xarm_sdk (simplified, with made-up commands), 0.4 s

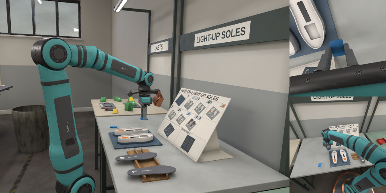R 506 67 92, 0 0 -100, 43 90 0, 31. Camera -291 -914 398, 62 77 -15, 78 -63 2
arm.set_servo_cartesian([505.7, 66.8, 91.5, 179.9, 0.2, 154.3])
arm.set_gripper_position(239)

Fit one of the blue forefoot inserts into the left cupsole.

arm.set_servo_cartesian([440.1, 29.3, 75.9, 179.8, 0.2, 157.1])
arm.set_gripper_position(195)
